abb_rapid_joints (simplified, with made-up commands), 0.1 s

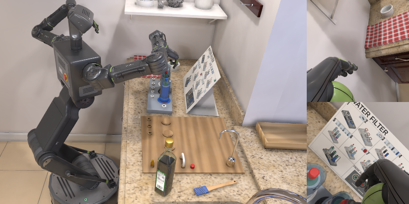R joints 121 41 -104 105 77 -87 86, 522 -189 210, 1 1 -100, 92 -40 0, 17, tips 16 24 124, 15 70 126, 6 43 74, -10 40 66, -21 39 59. L joints 112 107 -62 131 103 -97 26, 260 404 250, 0 -1 -100, -100 0 0, 96, tips 15 12 123, 21 -106 124, 4 -106 125, -13 -107 122, -28 -104 102. Torso joints 422. Base. Camera -466 -1403 1022, 48 67 -57, 83 -55 7
T_ROB_R: MoveAbsJ [120.6,40.6,-104.2,104.6,76.6,-86.8,85.8], v10, fine, tool0;
T_ROB_R: g_MoveTo 17.0;
T_ROB_R: Set_thumb [15.6,24.4,124.1];
T_ROB_R: Set_index [14.8,69.5,125.6];
T_ROB_R: Set_middle [6.4,43.2,73.8];
T_ROB_R: Set_ring [-9.8,39.9,65.8];
T_ROB_R: Set_little [-21.4,38.9,59.5];
T_ROB_L: MoveAbsJ [111.9,107.4,-61.6,131.1,102.7,-97.2,26.0], v10, fine, tool0;
T_ROB_L: g_MoveTo 96.0;
T_ROB_L: Set_thumb [15.0,12.0,123.1];
T_ROB_L: Set_index [21.1,-105.7,124.2];
T_ROB_L: Set_middle [4.0,-106.2,125.3];
T_ROB_L: Set_ring [-12.5,-106.9,121.5];
T_ROB_L: Set_little [-28.1,-104.4,102.2];
Set_torso [421.5];
Set_base [0.0,0.0,0.0];

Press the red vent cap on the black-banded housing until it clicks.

T_ROB_R: MoveAbsJ [120.4,40.6,-104.3,104.7,76.4,-86.7,86.0], v10, fine, tool0;
T_ROB_R: Set_thumb [15.4,24.3,124.2];
T_ROB_R: Set_index [14.6,69.3,125.5];
T_ROB_R: Set_middle [6.7,43.8,73.3];
T_ROB_R: Set_ring [-9.8,39.9,66.0];
T_ROB_R: Set_little [-20.8,39.5,59.7];
Set_base [0.2,0.0,0.0];
